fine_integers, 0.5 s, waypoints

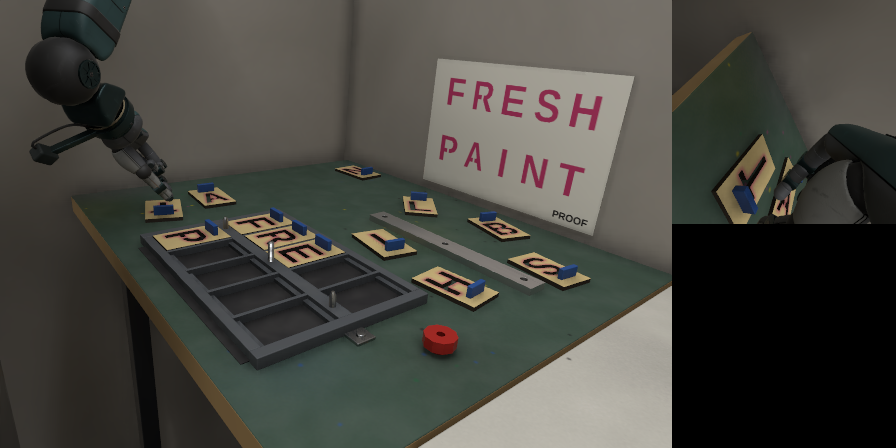R 369 -63 47, 25 -49 -84, 89 45 0, 9, tips 15 30 125, 15 64 125, 7 43 74. Base. Camera -320 -415 285, 93 11 -36, 14 -99 5
36856,-6330,4700,13687,22346,-4089,908,1492,2972,12477,1510,6417,12493,672,4342,7430,0,0,0

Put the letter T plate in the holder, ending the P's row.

36857,-6112,2297,13641,22364,-4090,866,1511,2980,12478,1494,6383,12484,664,4321,7375,0,0,1
